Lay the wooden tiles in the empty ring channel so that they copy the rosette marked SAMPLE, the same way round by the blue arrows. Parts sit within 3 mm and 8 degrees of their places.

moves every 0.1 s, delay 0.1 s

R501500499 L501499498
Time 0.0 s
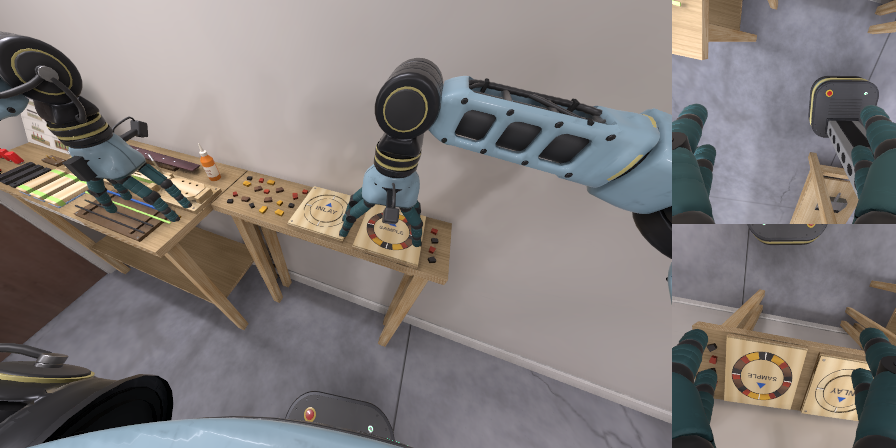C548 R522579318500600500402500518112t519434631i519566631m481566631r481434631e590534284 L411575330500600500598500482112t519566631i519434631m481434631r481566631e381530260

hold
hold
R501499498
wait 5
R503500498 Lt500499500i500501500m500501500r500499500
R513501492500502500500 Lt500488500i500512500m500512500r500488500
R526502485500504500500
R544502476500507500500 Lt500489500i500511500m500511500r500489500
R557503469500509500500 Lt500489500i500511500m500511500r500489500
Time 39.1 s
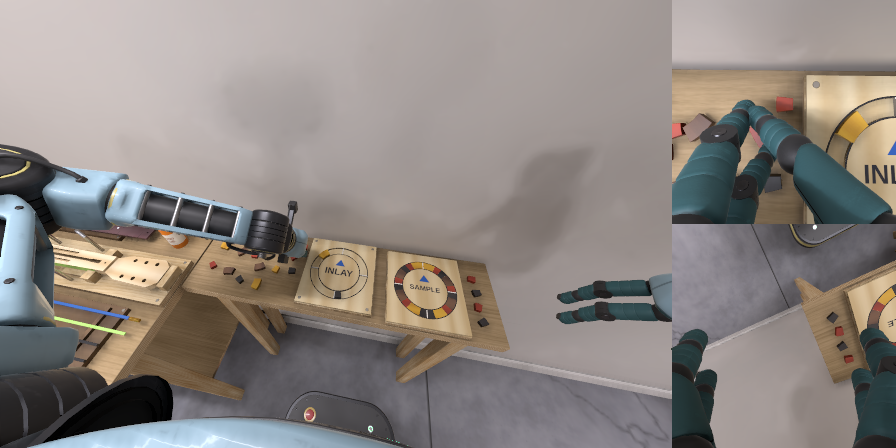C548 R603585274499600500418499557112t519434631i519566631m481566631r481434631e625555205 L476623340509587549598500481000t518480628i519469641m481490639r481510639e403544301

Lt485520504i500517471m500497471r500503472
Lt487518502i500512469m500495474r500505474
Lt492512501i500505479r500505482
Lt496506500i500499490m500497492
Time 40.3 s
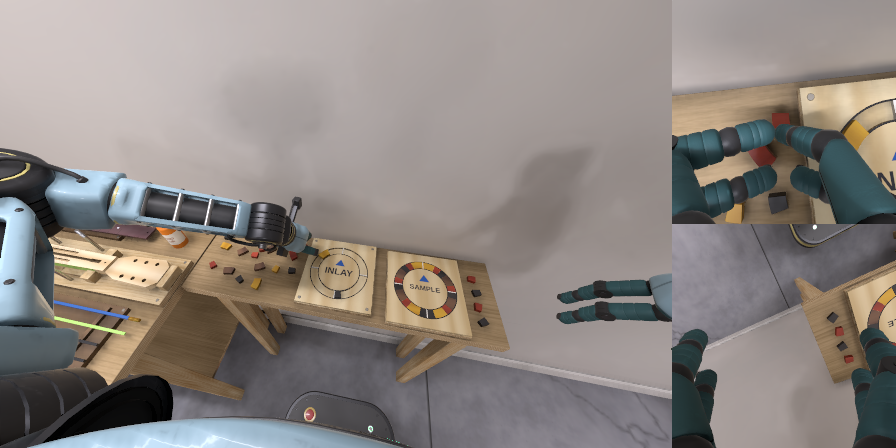C548 R603585274499600500418499557112t519434631i519566631m481566631r481434631e625555205 L478625346517587546593501464000t501500632i519487606m481488605r481512605e402546300

L504514516501515499500
L502516509501509499500
L500515503
L499513500
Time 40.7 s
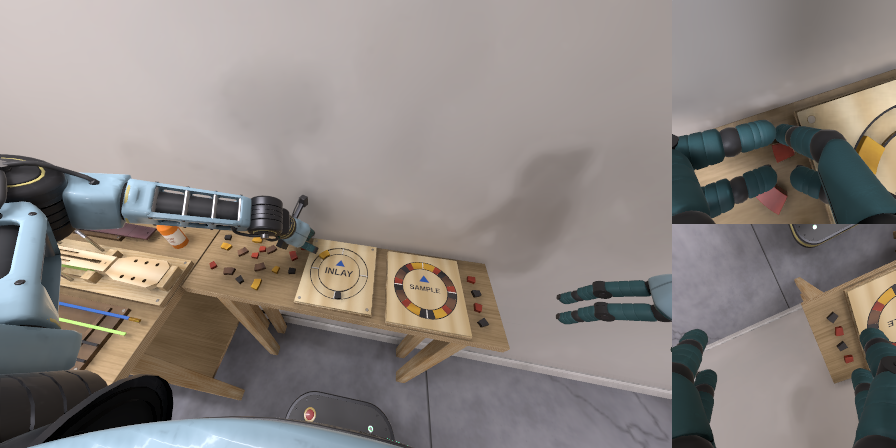C548 R603586274499600500418499557112t519434631i519566631m481566631r481434631e625555204 L480630352525587543586500449000t501500632i519487605m481488605r481512605e403548301

L499508499
L500504499500500500500
hold
hold
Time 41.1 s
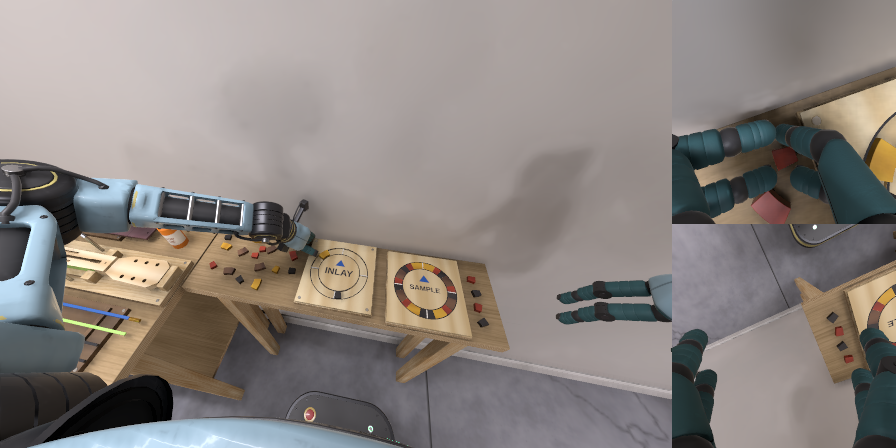C548 R603585274499600500418499557112t519434631i519566631m481566631r481434631e625555204 L480633352525587543586500449000t501500632i519487605m481488605r481512605e403549302

hold
hold
L498499495
L498499492
L496499491
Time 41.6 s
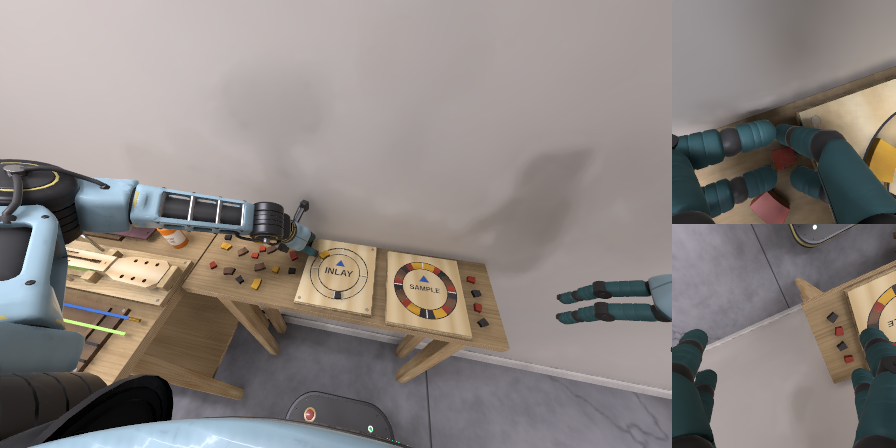C548 R603586274499600500418499557112t519434631i519566631m481566631r481434631e625555204 L479633351525587543586500449000t501500632i519487605m481488605r481512605e403549301

L495500492
L494500493e492507494
L494499494e492507494
L496496496
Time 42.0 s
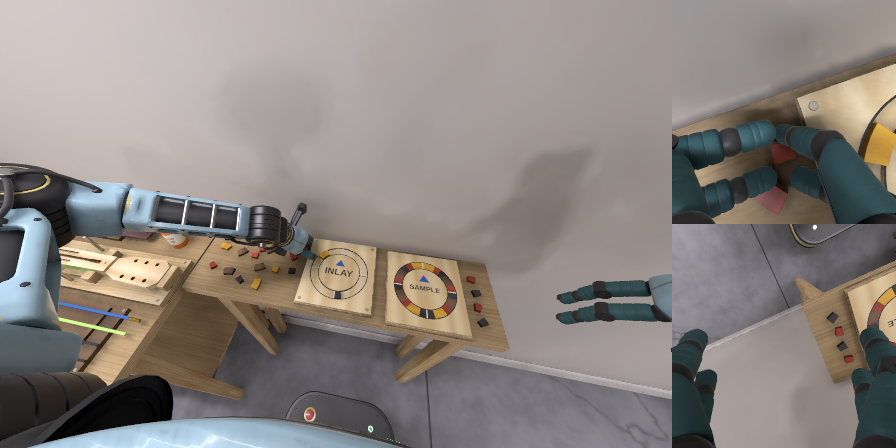C548 R603585274499600500418499557112t519434631i519566631m481566631r481434631e625555205 L478633349525587543586500449000t501500632i519487605m481488605r481512605e400551299

L498491498
L499484499
L499478496
L496476483
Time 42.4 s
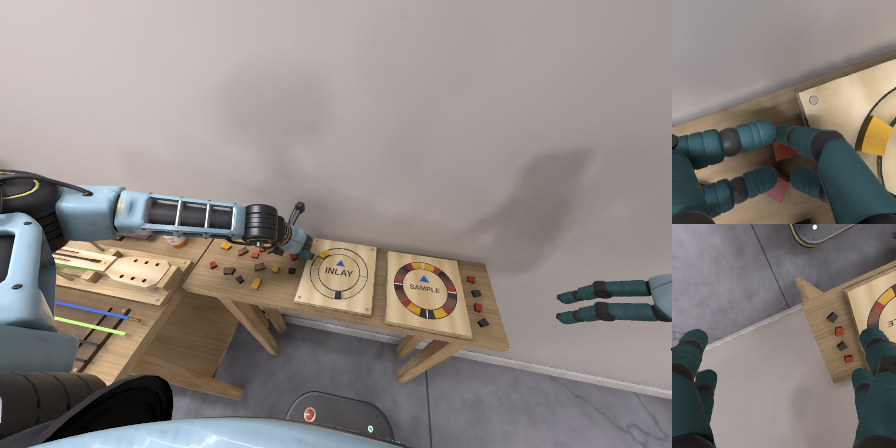C548 R603585274499600500418499557112t519434631i519566631m481566631r481434631e625555205 L477629348525587543586500449000t501500632i519487605m481488605r481512605e398550298

L494480470
L494487473
L496494483
L499498494
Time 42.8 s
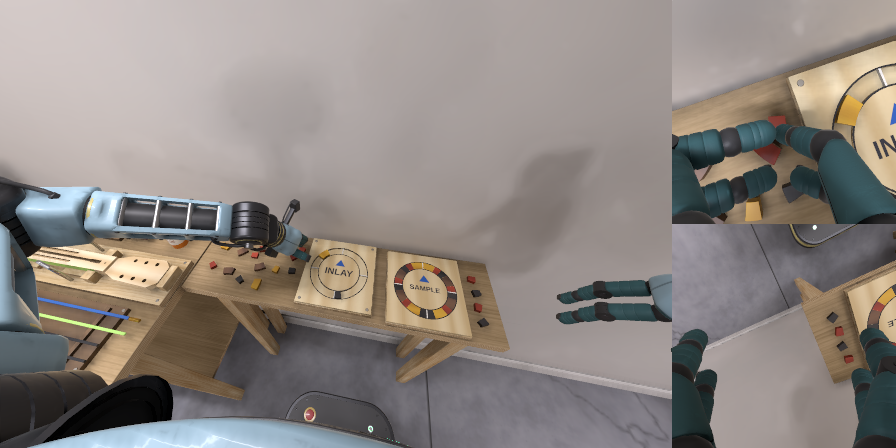C548 R603585274499600500418499557112t519434631i519566631m481566631r481434631e625555205 L476623340525587543586500449000t501500632i519487605m481488605r481512605e394549294

hold
hold
hold
Lt501503501i500498503m500498503r500502503
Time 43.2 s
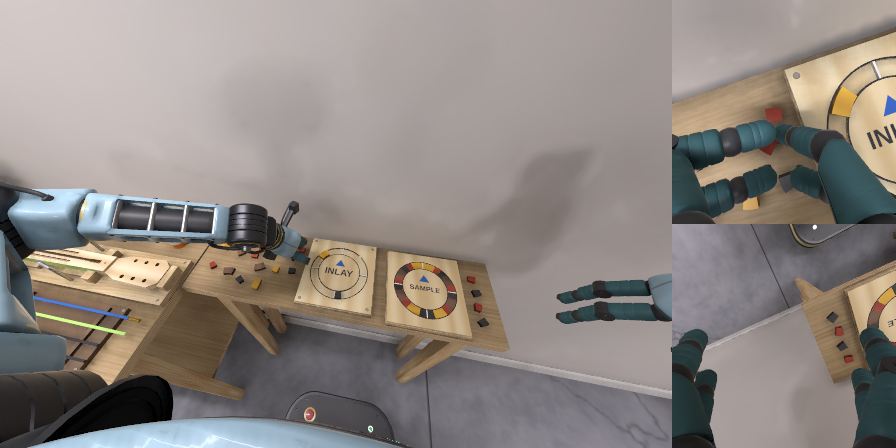C548 R603585274499600500418500557112t519434631i519566631m481566631r481434631e625555205 L476623339525587543586500449000t501500632i519487605m481488605r481512605e394549293

Lt504519506i500488516m500488516r500512516
Lt510542506i500469525m500468525r500532525
Lt514554500i500457523m500456523r500544523
Lt512546495i500461513m500461513r500539513
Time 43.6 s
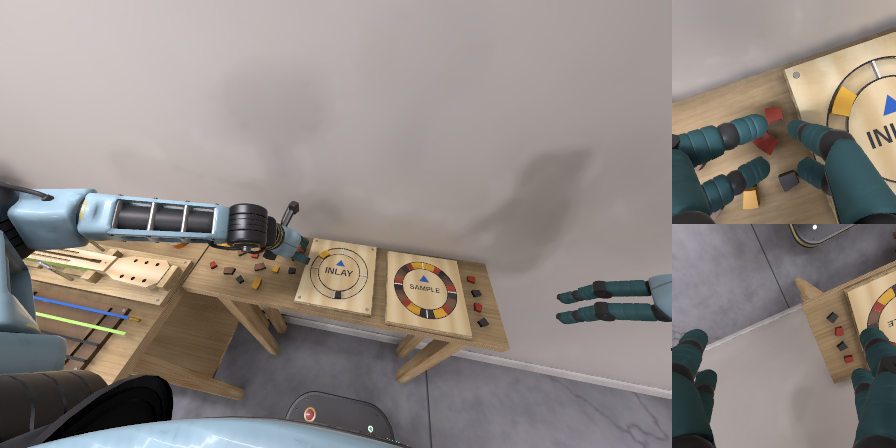C548 R603585274499600500418499557112t519434631i519566631m481566631r481434631e625555205 L476623340525587543586500449059t510537639i519462629m481462629r481538629e394549293

Lm500476503
Lt504513495m500489499r500511499
Li500493498m500492498r500508498
Li500495499r500505499
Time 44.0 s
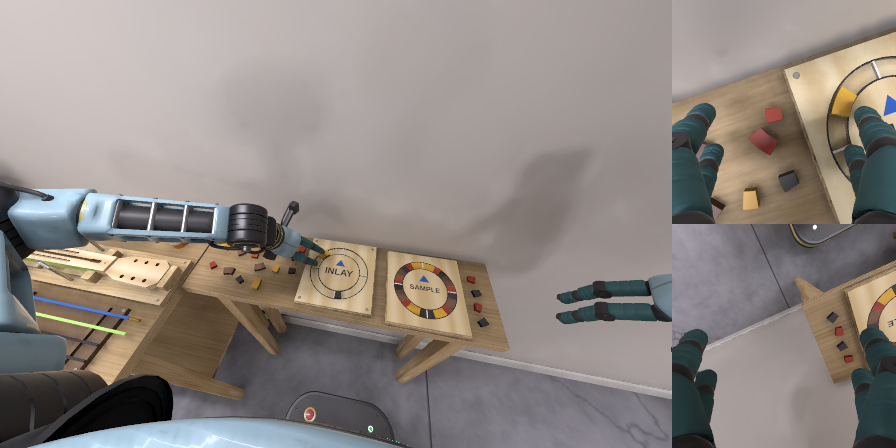C548 R603585274499600500418499557112t519434631i519566631m481566631r481434631e625555205 L476623339525587543586500449110t518564632i519438632m481439632r481561632e394549293

Lt500489499i500510499m500511499r500490499
Li500511500m500512500r500488500
L499500500t500489500m500512500
Lt500489500i500510500m500511500r500490500
